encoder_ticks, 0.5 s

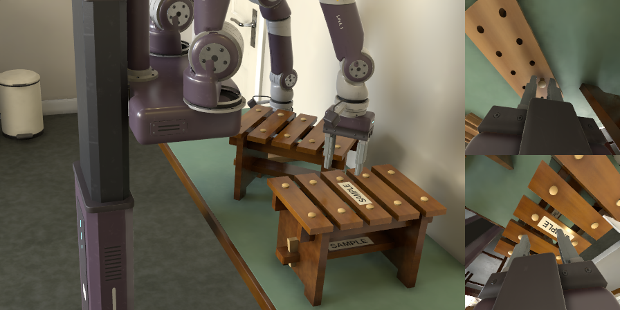R joints 23 -2 56 103 0 23 -69, 321 -299 253, 0 0 -100, 72 -70 0, 56. L joints 10 54 45 70 2 11 -52, 424 253 42, 0 -1 -100, -64 -76 0, 25. Torso joints 843. Base. Camera -352 -1385 842, 33 85 -42, 94 -34 5
2310,2021,2682,3223,2047,2310,1267,56,2165,2657,2555,2849,2068,2178,1455,25,843,0,0,2048

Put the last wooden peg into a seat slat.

2310,2021,2682,3224,2047,2310,1267,56,2165,2630,2557,2869,2066,2184,1457,0,843,0,0,2048
